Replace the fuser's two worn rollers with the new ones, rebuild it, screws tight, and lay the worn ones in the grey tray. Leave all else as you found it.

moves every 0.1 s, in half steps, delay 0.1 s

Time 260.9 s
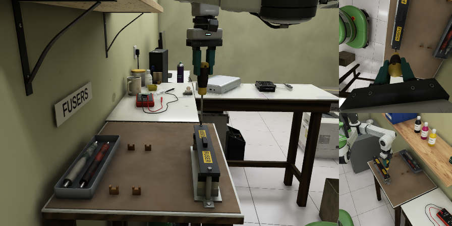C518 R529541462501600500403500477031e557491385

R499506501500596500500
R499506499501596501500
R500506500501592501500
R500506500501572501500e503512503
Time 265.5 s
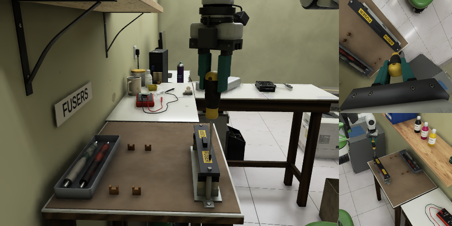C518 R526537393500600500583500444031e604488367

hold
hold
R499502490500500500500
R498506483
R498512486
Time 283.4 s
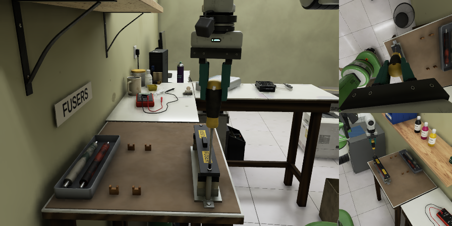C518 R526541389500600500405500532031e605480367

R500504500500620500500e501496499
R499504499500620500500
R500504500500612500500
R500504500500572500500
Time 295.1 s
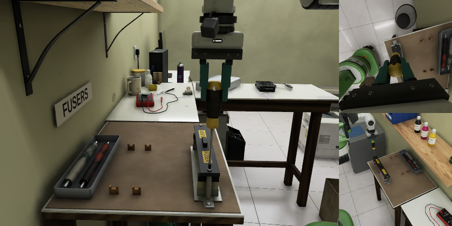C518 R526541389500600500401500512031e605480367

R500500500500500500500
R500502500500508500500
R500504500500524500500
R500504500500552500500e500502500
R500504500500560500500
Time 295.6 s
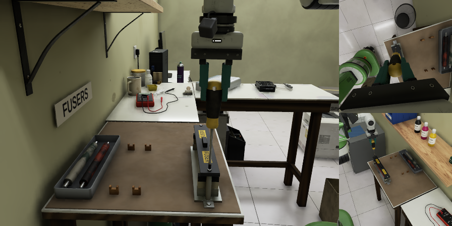C518 R526541389500600500402500519031e605480367

R500504500500540500500
hold
hold
R500498500500504500506
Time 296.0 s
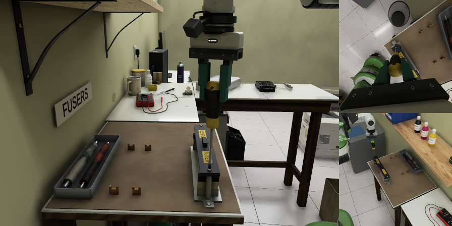C518 R526541389500600500410500544031e605480367

R500492500
R500482500
R501474504
R502468517499500501500e500474500
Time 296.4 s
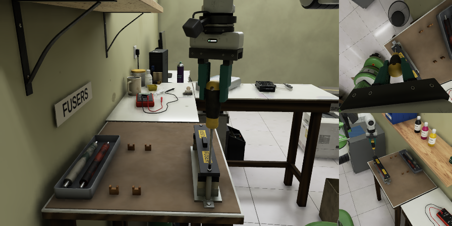C518 R526541389500600500411500545032e605480367

R503472533498494504506e496480501
R503488557497490506500e494506500
R504488578497488508500
R500498500500500500500
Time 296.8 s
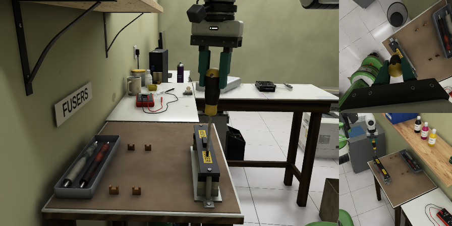C518 R526535398496600499409497541032e605478367

Re506492500
hold
hold
hold
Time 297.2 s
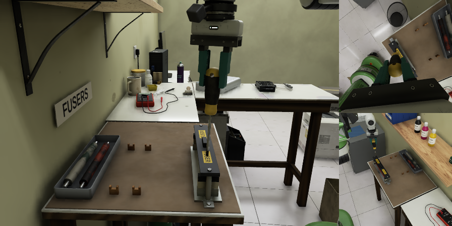C518 R526535396497600499409498542032e605477367

hold
Re501518499
Re500540500
Re494554503
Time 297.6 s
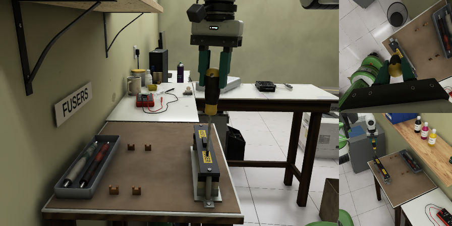C518 R526535396497600499409498542032e605479367

Re493556504
Re497542503
hold
hold
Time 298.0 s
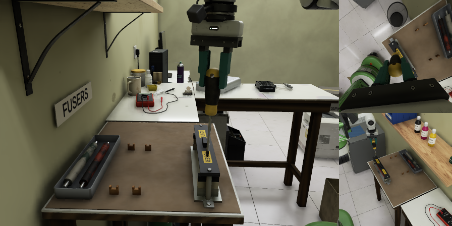C518 R526536396497600499409498542032e604489367

hold
R501500504
R501498518500496500500
R501496537500492500500
R503496562498490504500
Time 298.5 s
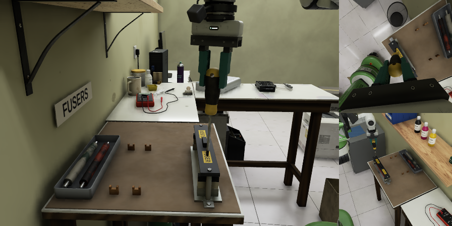C518 R526535397497600499409498541032e604490367

R505498582497488506500
R505498599495488507500
R504500608494488508500
R504500613495488510500
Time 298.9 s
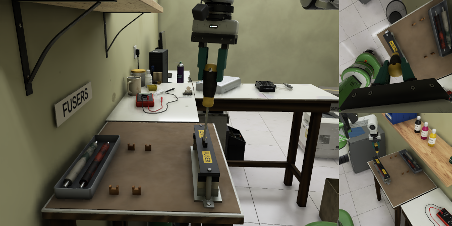C518 R527535413494600496406495533032e597491368

R501502613495486510500e408510525
R501502613493486507500e387510539
R498504613490488507500e371502554
R496506613488488505500e361492568
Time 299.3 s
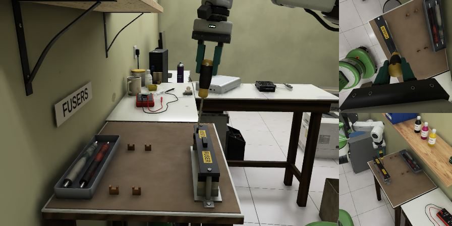C518 R528536437488599490404490525032e578493374

R494506612489488502500
R493506610489488502500
R491506611487490504500e372476615
R493508613487490504500e382436626
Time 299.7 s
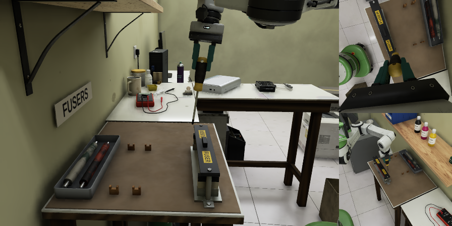C518 R526537460486597481402490517032e549491391

R493512610487488504500e396416635
R493532599487488504500e418424638
R494556588484488504500e435440642
R495578568483488502500e451466633
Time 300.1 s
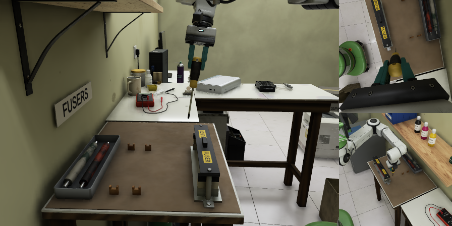C518 R525541483486594470401489511032e527477419

R494584552483488502500e466508619
R494580535486490502500e478538588
R496574528492494500500
R492562532504498496500
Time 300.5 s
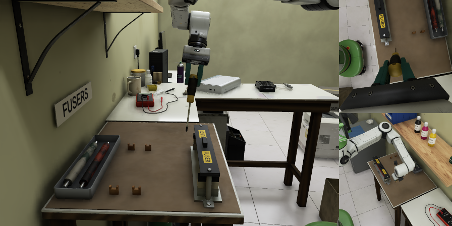C518 R524558494488589457401488504032e519477443

R490558545516500494500
R487554553527502491500
R486554559536502489506
R488556558540502490500
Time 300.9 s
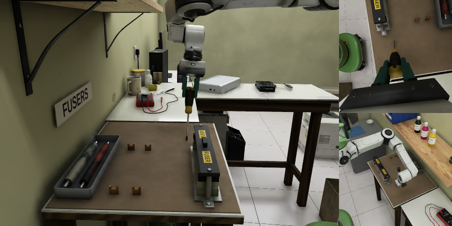C518 R522571503492593464400492502032e519487447

R492560556541502492500
R495562548540502493500
R496560539538500494500
R497552530533500497500
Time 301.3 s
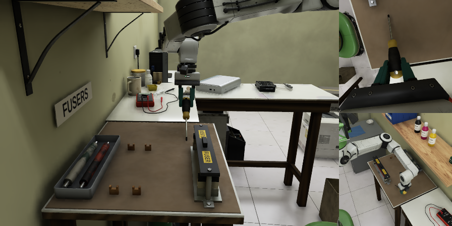C518 R520583514498600490400498502032e521500441

R498544521526500498500
R499538517521500499500
R497532511518498499500
R480516502511486500500
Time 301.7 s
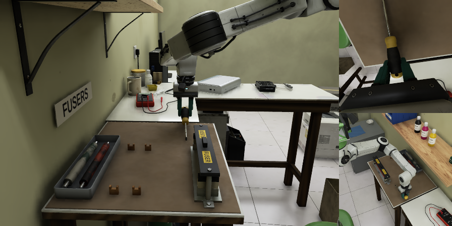C518 R519593519500600509400500502032e526511435

R459500491504470499500
R431488482500450500500e503494492
R412484473496434498500e499488499
R395488469494424500500e495492510
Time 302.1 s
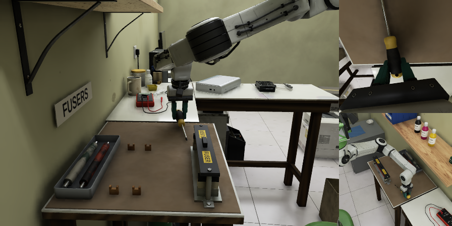C518 R511595518498599514402501481032e528514432

R391498467493420498500e494500520
R388502467494418497500e492502529
R389506469496418496500e490502539
R391508467496418496500e488502549
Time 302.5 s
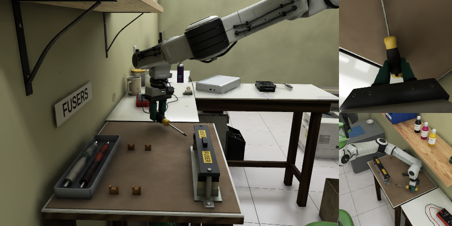C518 R488594512494600507428501431032e527513436

R395510469496422496500e486498559
R405510474497430497500
R419510480497442497500
R443514485497460497500
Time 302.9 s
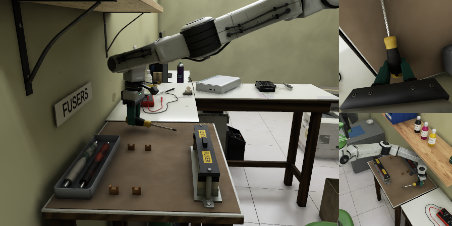C518 R467596505496600502476501403032e524513448

R465516492499476496500
R486512497500488497500
hold
hold
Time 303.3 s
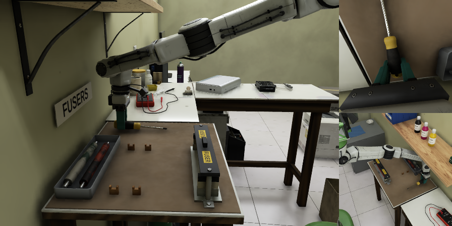C518 R458599503499600500497500400032e524514459

R500498500
hold
R499502501
R497510500500498497500
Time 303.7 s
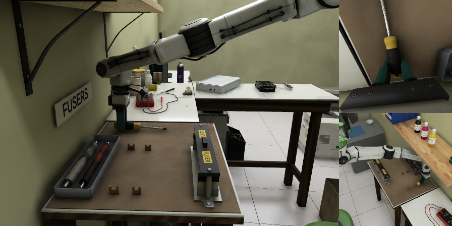C518 R458599503498600500497500400032e524514459

R497514500499498496514
hold
hold
hold
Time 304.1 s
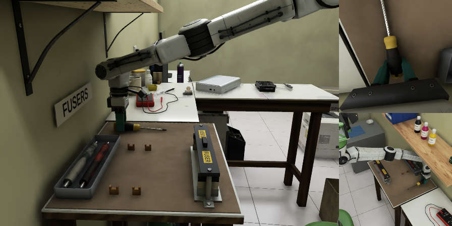C518 R458601503500600500498500400040e524514463

hold
hold
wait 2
R500492500
R501482499
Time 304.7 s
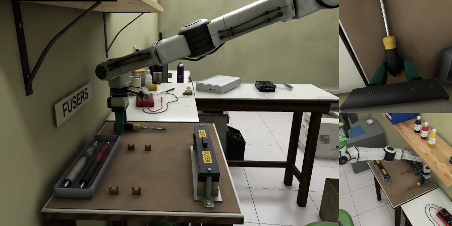C518 R458601503500600500498500400046e524514463

R501470499
R501460499
R506446500
R513432499500500500525
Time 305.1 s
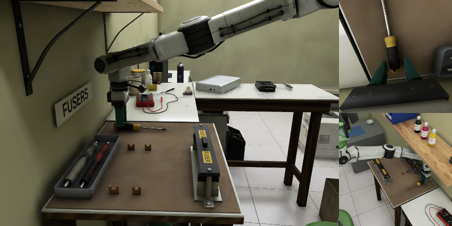C518 R458594503500600500498500400046e523512459

R538424497e496466428
R565426494e502468411
R592446491e512480404
R606466491501500499500e519494412
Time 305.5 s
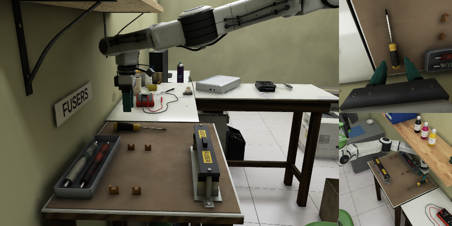C518 R467579502499600500498500400053e522506445

R614478490e523502422
R614480490e522502436
R615482492e523502443
R616482490e522500450
